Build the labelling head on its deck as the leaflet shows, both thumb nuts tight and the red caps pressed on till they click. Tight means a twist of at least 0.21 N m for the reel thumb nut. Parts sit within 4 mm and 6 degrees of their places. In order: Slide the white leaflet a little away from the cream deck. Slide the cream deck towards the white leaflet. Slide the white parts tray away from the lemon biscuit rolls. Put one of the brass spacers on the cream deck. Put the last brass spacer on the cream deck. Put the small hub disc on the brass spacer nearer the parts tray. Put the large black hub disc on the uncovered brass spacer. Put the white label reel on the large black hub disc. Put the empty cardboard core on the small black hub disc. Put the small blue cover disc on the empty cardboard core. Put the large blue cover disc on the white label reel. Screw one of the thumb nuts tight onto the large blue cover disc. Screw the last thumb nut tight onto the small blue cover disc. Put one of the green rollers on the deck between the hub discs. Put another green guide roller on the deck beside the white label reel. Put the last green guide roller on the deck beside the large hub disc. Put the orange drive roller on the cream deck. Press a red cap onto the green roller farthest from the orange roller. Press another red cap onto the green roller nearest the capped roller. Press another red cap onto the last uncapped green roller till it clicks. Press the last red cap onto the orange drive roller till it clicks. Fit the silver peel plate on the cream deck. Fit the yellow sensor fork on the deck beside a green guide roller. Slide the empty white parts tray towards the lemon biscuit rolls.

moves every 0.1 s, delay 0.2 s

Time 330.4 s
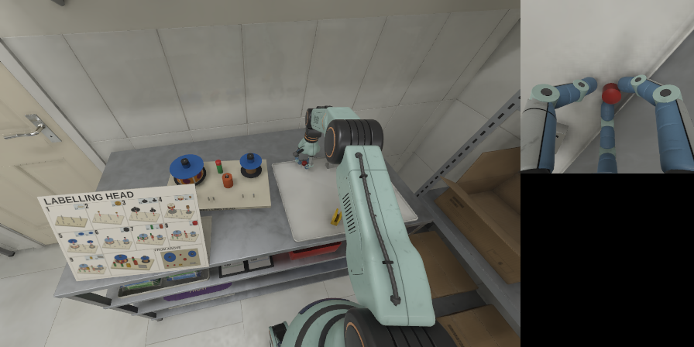C550 R550682417500600500479500598028t500479646i519511646m481511646e550582338 E488550

Rt500504501i501500500m500499500
Rt500504501i501501500m499501500
Rt500504501
Rt500505500m500501500
Rt500506500
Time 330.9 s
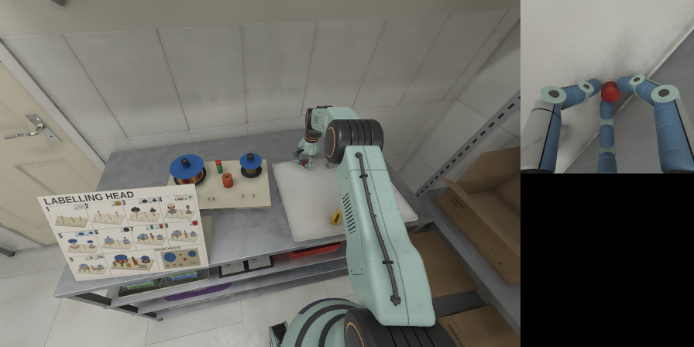C550 R550682417500600500479500598023t500484647i519511647m482510647e550582338 E488550

Rt500506500
Rt500502500m501499500
Rt500503498i495497498m506496497
Rt500505496i490494496m511494495
Rt500503498i492496497m507496497
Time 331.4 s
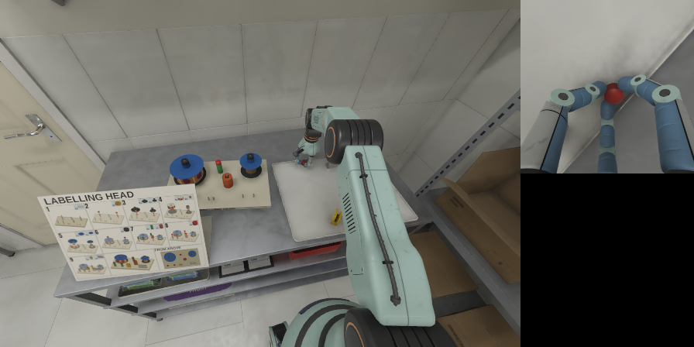C550 R550682417500600500479500598020t500490647i520511647m482510647e550582338 E488550

Rt500504498i492496497m507497497
Ri492497497m508497497
hold
Rm508498497
hold
R500500498
R500500495
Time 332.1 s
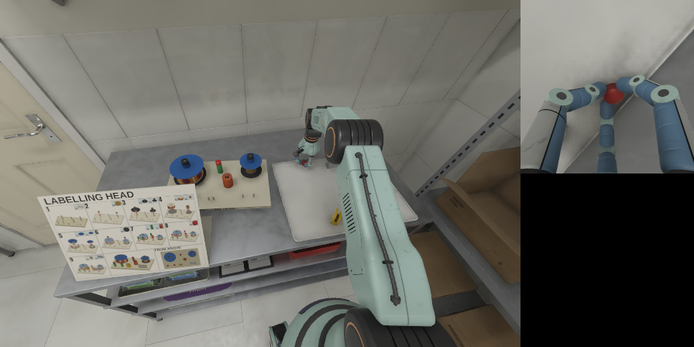C550 R550682417500600500479500598017t500490646i519510646m483509646e550582338 E488550

R500500494
R500500494t500503499i493498498m506498498
R500500496t500501499i498499499m502499499
Rt500499500i501500500m499501500
Rt500497500i503501500m497502500
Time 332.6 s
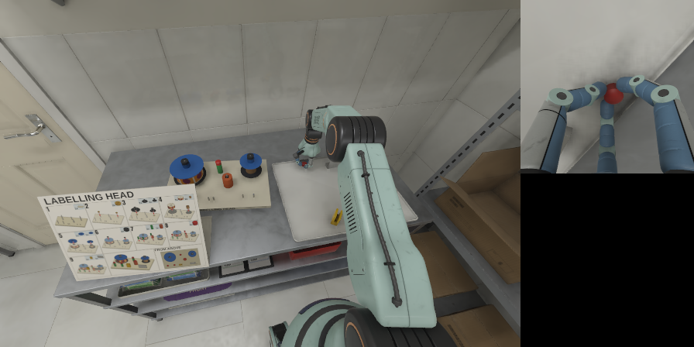C550 R550682414500600500479500598018t500490646i519511647m483509646e550578337 E488550

Rt500495500i504502500m496503500
Rt500487500i507504500m493504500
Ri503503500m496502500
Ri499500500m500500501
R500500501i496498500m502499500
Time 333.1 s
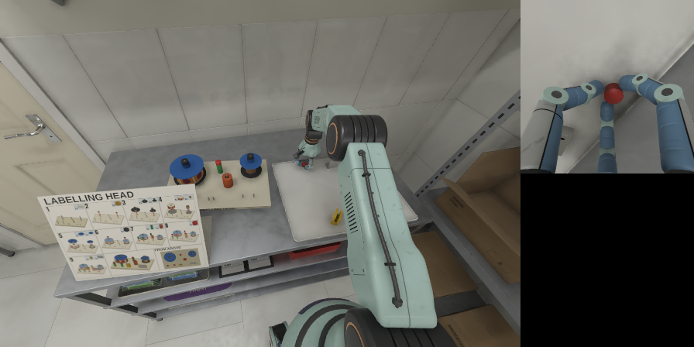C550 R550682414500600500479500598033t500481646i524513647m477513646e550578337 E488550

R499499503i497498500
R498499506
hold
hold
hold
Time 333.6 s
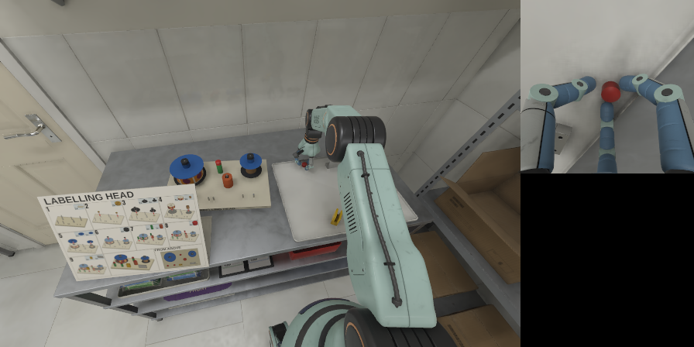C550 R550682416500600500479500598033t500476646i521512647m478512646e550580338 E488550

Rt500504500i496498500m504498500
hold
Rt500504500i496498500m504498500
Rt500504500i496497500m504498500
Rt500504500i496497500m504498500
Rt500504500i495497500m504498500
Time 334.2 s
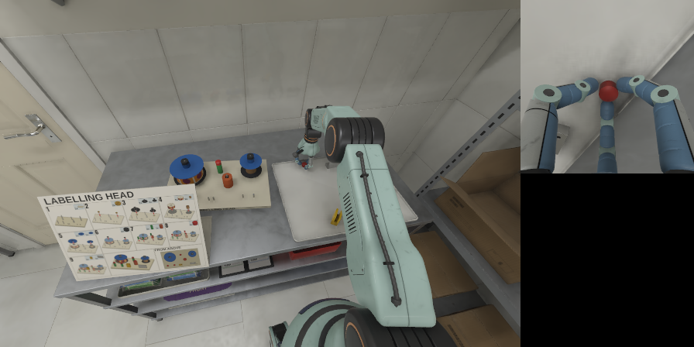C550 R550682416500600500479500598025t500480646i518510647m482510646e550580338 E488550

Rt500501500i498499499m502499499
Rt500503498i494497496m506497497
Rt500506496i490495494m510494494
Rt500508496i488494494m511494494
hold
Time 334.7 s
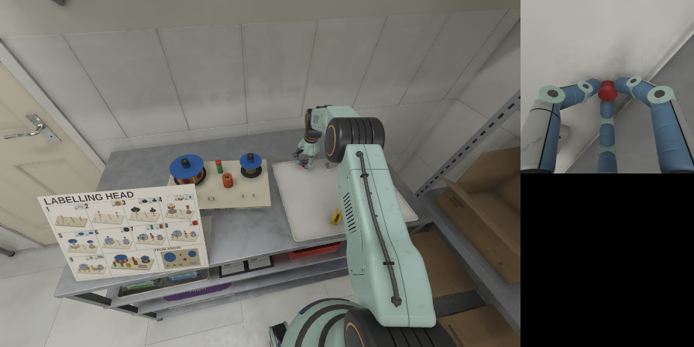C550 R550682416500600500479500598020t500483646i516509646m484509646e550580338 E488550

hold
R499487500
R498473500
R492462497
R483458494
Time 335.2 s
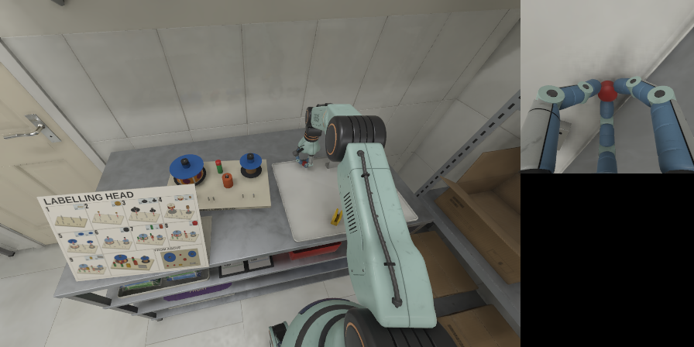C550 R550676416500600500479500598019t500483646i515508646m484509646e550576337 E488550

R470461489499499500500
R458468484
R451477481500499500500
R448484480
R446488480
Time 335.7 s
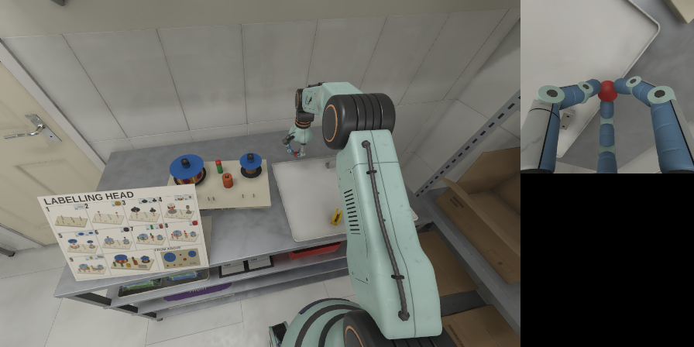C550 R532658409500600500478500598019t500483646i515508646m484509646e541560329 E488550

R446488481499499501500
R446487481
R446487480
R447488480
R446488480500499500500
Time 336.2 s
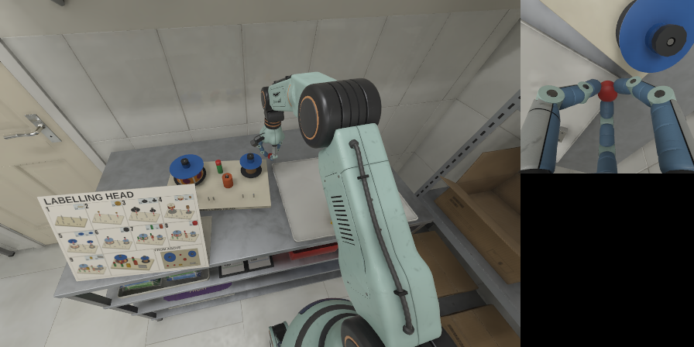C550 R502651397499600500477500597019t500483646i515508646m484509646e527552322 E488550

R446488480
R448489480
R450496481499499501500
R456504484
R468516488
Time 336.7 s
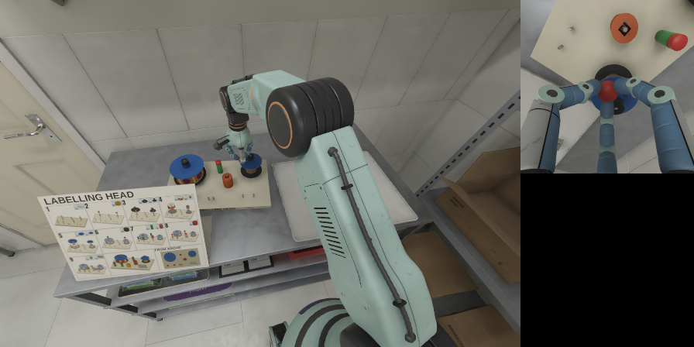C550 R474645386500600500476500597019t500483646i515508646m484509646e514551316 E488550

R480523493
R491524497
R497520499
R499512499
Ri490493495
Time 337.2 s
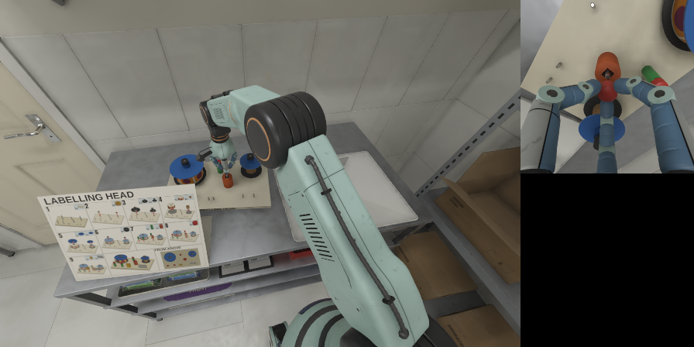C550 R464657382499600499475500597019t500483646i515508646m484509646e508557316 E488550

hold
hold
hold
R500502501
R500504501
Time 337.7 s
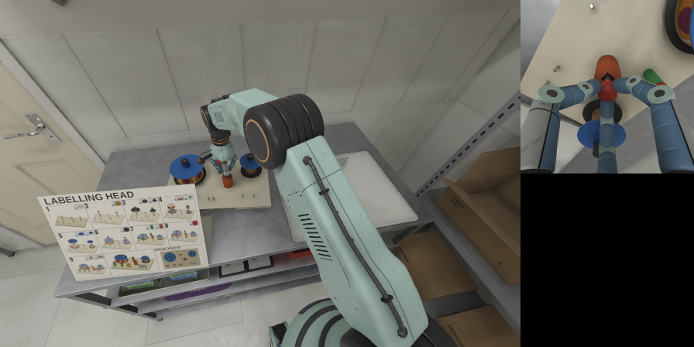C550 R463657382499600500475500597019t500483646i516508646m485509646e508557316 E488550

R500505500i489495495m510495496
R500506500
R500506500
R500505500
R500504500
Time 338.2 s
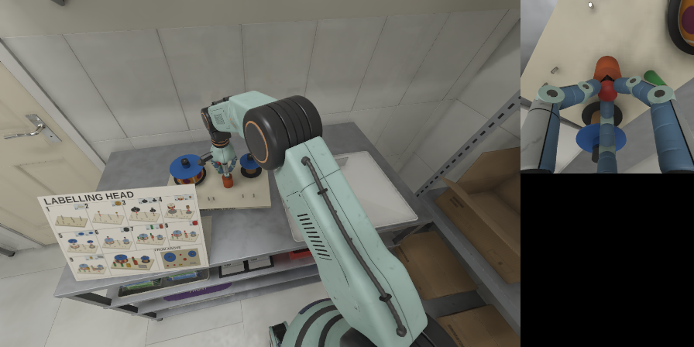C550 R463660382499600500475500597019t500483646i516508646m485509646e507559317 E488550

R500505500
R500505500
R500505500
hold
hold
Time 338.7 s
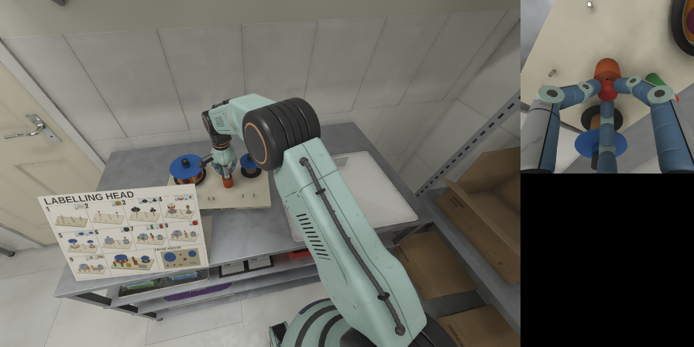C550 R463662382499600500475500597019t500483646i516508646m485509646e507560318 E488550

hold
R501504501t500511495i484493492m514493492
R501507501t500512495i483492492m515492492
R500507500
R500508500i483492491
hold
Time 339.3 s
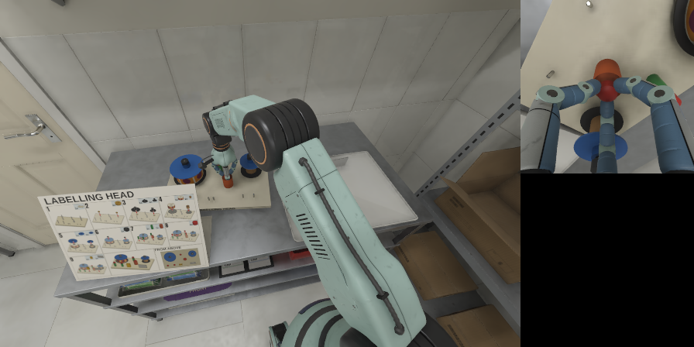C550 R463663382499600500475500597018t500483646i516508646m485508646e507560318 E488550

Rt500509496i487494494m511494495
R501503501t500503499i496498499m504498499
R501500501t500499500i501501500m499501500
Rt500497500i502502500m497502500
R500501501t500496500i503502500m496502500
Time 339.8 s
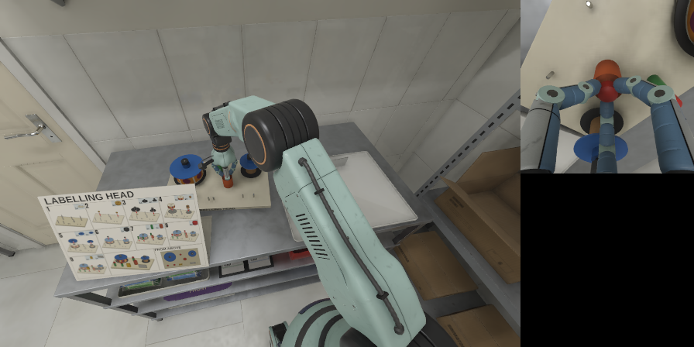C550 R463663382499600500475500597020t500483646i517508647m485508646e507560318 E488550

hold
R500500500m498501500
R500498499t500499500i501501500m499501500
R500486500t500498500i501501500m499501500
R503473501t500493501i505504500m494504501
